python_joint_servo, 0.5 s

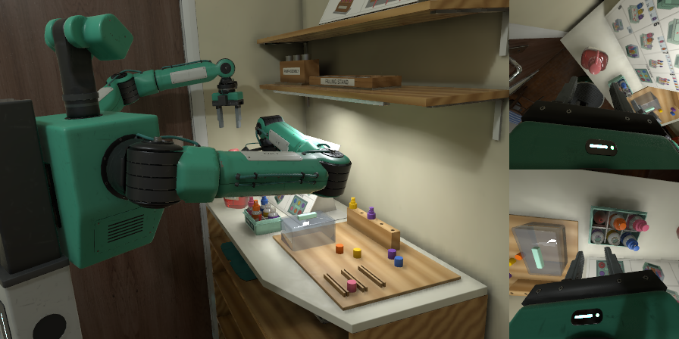R joints 79 21 -75 90 -101 100 77, 613 -45 943, 1 0 -100, 18 98 0, 40. L joints 114 34 -103 72 109 -96 -124, 699 253 1129, 1 -1 -100, 33 -94 1, 64. Torso joints 596. Base. Camera -316 -936 1347, 67 70 -25, 71 -70 -6
right.servo_j([1.384, 0.363, -1.317, 1.570, -1.759, 1.746, 1.343])
right.gripper.move(0.040)
left.servo_j([1.991, 0.590, -1.804, 1.249, 1.896, -1.675, -2.165])
left.gripper.move(0.064)
torso.move(0.596)
base.move(0.000, 0.000, 0.000)

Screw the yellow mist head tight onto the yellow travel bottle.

right.servo_j([1.422, 0.535, -1.331, 1.554, -1.694, 1.726, 0.272])
left.servo_j([1.990, 0.590, -1.805, 1.250, 1.895, -1.674, -2.165])
